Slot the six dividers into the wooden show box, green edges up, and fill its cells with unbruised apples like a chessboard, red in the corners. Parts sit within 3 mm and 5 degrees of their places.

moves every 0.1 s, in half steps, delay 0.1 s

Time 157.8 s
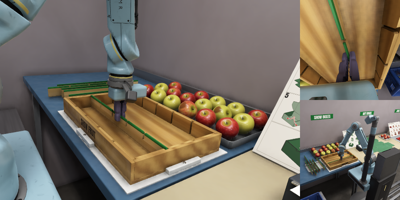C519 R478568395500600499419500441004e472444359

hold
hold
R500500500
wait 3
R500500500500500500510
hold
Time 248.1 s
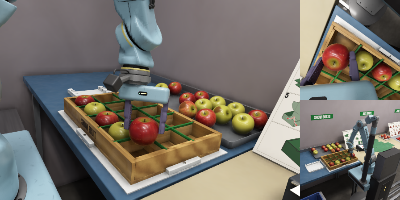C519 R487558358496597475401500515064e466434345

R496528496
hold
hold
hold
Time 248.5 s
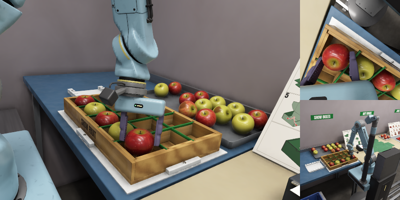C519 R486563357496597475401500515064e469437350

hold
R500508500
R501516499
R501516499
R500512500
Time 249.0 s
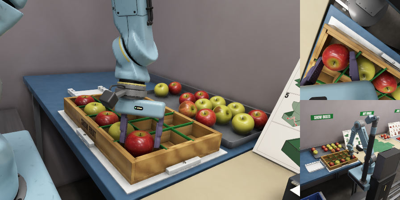C519 R487565357496597475401500515064e470438351

R500510500
hold
R500502500
hold
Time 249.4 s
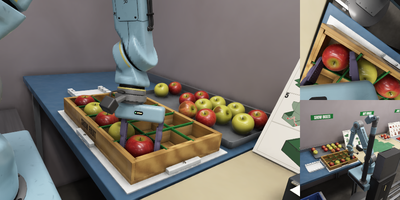C519 R487567357496597475401500515064e471440353

R500500500
hold
hold
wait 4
R500502497500500500510
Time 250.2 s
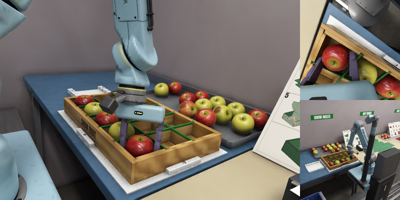C519 R487567357496597475401500515064e471440353

R500502497500500500504
hold
R500500500
hold
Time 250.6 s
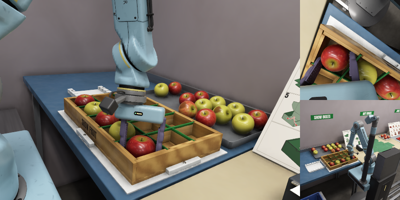C519 R487567357496597475401500515068e471440353

hold
hold
hold
hold
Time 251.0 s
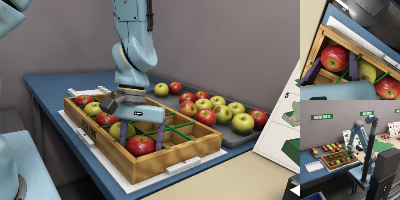C519 R487567357496597475401500515068e471440353

R500498500
R500492500
R499474501
R503460503
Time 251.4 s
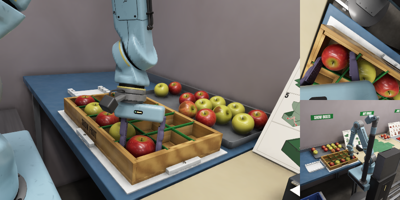C519 R486566357496597475401500515068e471440353

R526460517504500496500
R552472536507500493504
R573486549513500491500
R583496557516500488500
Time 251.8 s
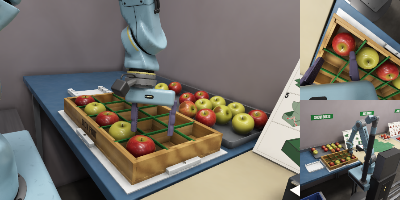C519 R494559362500598479401503515072e468436347

R588500560516500488500
R588502560515500486500
R590502561516500485500
R590500561519500485500
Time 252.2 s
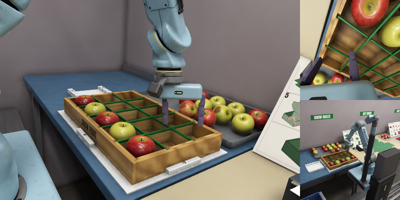C519 R513558375509599490402511516072e475439349

R588500560517500487500
R588500560517500487500
R587500561517500487500
R590500561519500485500
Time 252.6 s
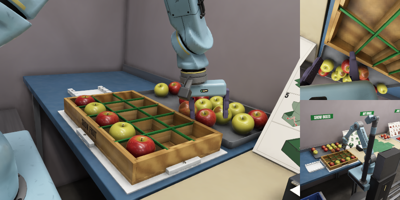C519 R532558388519598503403518518072e483445351

R591502560516500485500
R587504559516500485500
R576506552516498488500
R562510543513498491500
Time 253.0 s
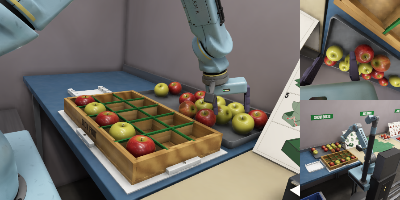C519 R551559401529595515405526520072e491453354

R550512533507500493500
R534514525504500496500
R518510513
hold
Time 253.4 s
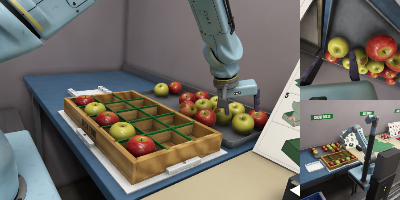C519 R561561408532592520406528521072e498460356

hold
hold
hold
R504514504500502500500
R510530507
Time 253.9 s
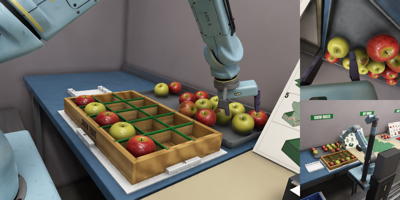C519 R561562408533592520406528521072e498461357

R514540509
R515540508
R513528505
R508514503
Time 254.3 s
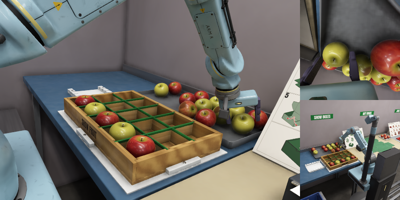C519 R564570410532592520407528522072e501467360

R503504500
hold
R500500500
R500500500500500500490
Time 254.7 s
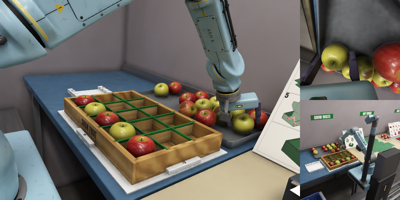C519 R565571410533592520407528522072e502469360

R500500500
hold
hold
hold
R500500500500500500496
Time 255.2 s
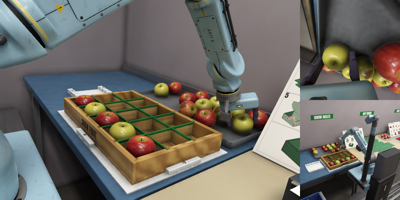C519 R565571410533592520407528522065e502469360

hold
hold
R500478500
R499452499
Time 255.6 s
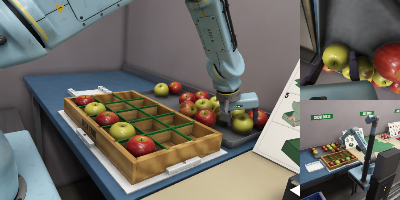C519 R565571410533592520407528522064e502469360

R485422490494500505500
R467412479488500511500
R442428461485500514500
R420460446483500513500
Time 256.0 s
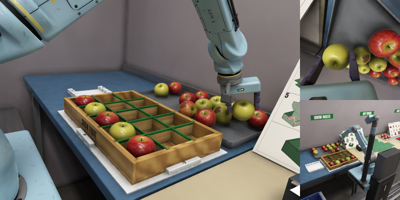C519 R561556408529594516406525521065e498460356

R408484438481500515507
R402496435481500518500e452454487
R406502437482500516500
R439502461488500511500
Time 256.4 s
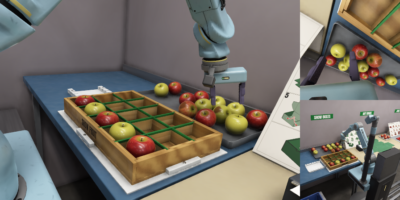C519 R543551395519598504403518518062e487448351

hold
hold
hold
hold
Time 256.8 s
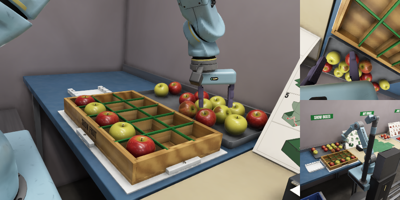C519 R535551390514599499403514517062e484445350

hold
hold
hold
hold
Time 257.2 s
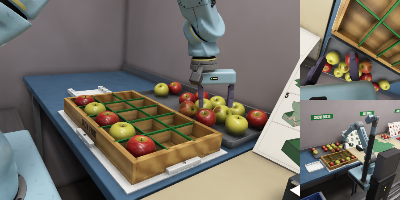C519 R535551390514599499403514517062e484445350

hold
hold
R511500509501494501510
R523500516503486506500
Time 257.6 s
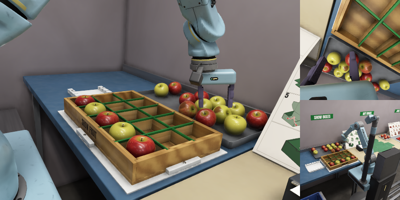C519 R535551390514599499403514517062e484445351

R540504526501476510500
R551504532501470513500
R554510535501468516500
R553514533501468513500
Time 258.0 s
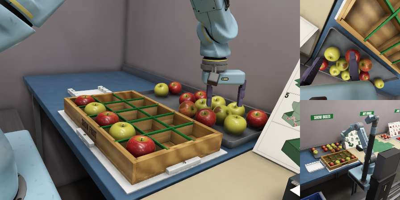C519 R543552396507600501400507501072e493452350

R548518529501474510500
R540518526500482508500
R536520521
R529522520500498500500
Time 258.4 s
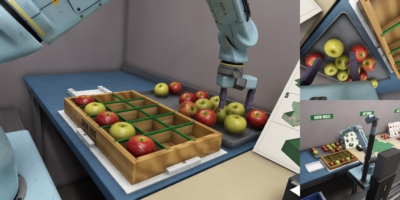C519 R554555402498600502402499482072e504464352

R518514511
hold
hold
R500500500
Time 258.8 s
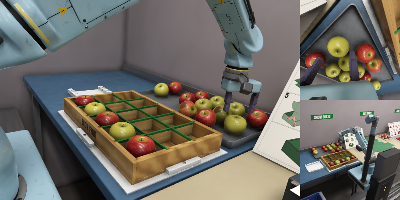C519 R558558405498600502402498481072e507469354

hold
hold
R500518500
R499536501
R499546501
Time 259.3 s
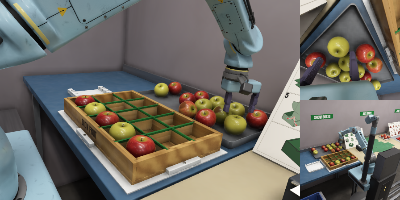C519 R558559405498600502402499481072e507469354

R500544500
R503530500
R503518500
hold
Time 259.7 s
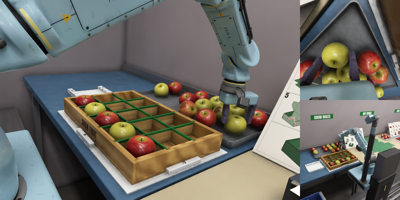C519 R558568405498600502402498481072e509474356

hold
R500500500500498500490
R500500500
hold
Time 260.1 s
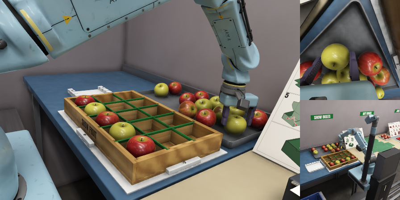C519 R558569405498600502402498480070e509475356

hold
hold
R500500500500500500496
hold
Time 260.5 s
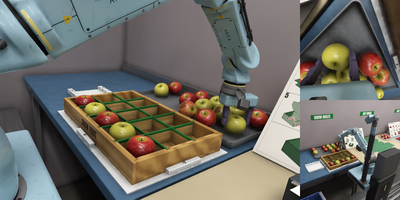C519 R558569405498600502402498480065e509475356

hold
R500480500
R496458498500502500500
R485432490500506500500
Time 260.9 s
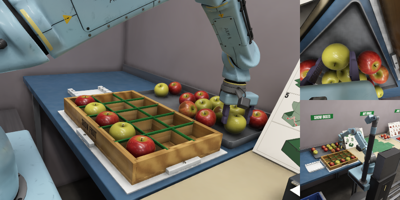C519 R558566405498600502402498480065e509474356

R467424479500510500500
R445436464500512500500
R425462452499514499500
R420484446499514499500
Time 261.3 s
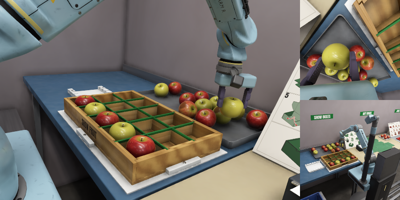C519 R549553399498600502401499488065e502460350

R414494446499514499500
R416498444497514500500
R413500444499514501500
R413500444500514500500
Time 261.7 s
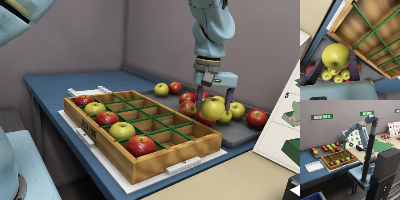C519 R531551387499600501400499499065e490447344

R416500444499514499500
R416506444497514500500
R419516447497514500500
R438532459500512500500
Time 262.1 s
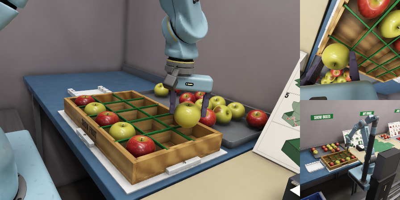C519 R512553375500600500400500510065e479437339

R459544473500508500500
R477546484
R489538494
R497522497
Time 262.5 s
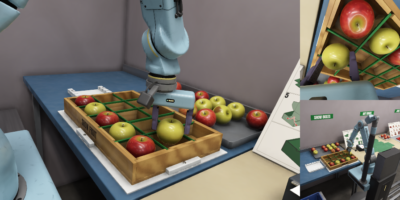C519 R504561369500600500401500515065e478438341

R500506500
hold
hold
hold
hold
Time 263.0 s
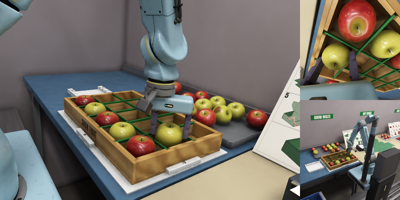C519 R504563369500600500401500515065e480439343

R501506499
R503514500
R503516500
R500514500
R499510499
